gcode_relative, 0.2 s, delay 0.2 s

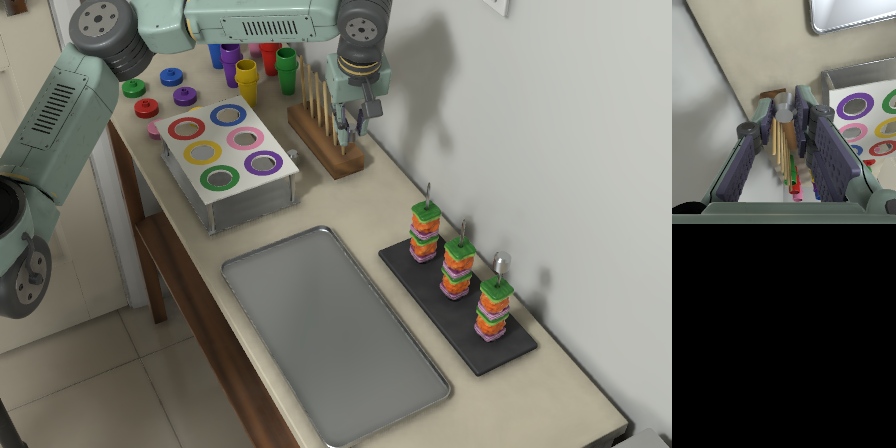R 764 176 191, 1 24 -97, -100 3 0, 21. Base. Camera 421 -857 1049, 21 68 -70, 95 -30 -1

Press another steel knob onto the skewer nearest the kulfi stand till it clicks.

G91 G1 X25.8 Y-41.9 Z5.2 A0.3 B-0.2 C-0.9 S12.0
